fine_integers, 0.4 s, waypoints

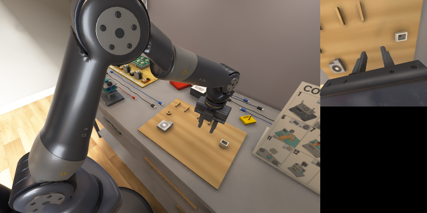R 511 -225 74, 0 1 -100, 1 -100 -1, 38. Base. Camera 99 -297 522, 60 44 -67, 59 -81 0
51125,-22485,7366,-31279,-213,0,3769,0,0,0

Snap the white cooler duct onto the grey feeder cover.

51815,-30974,5745,-31331,1304,-71,3769,4,-7,1
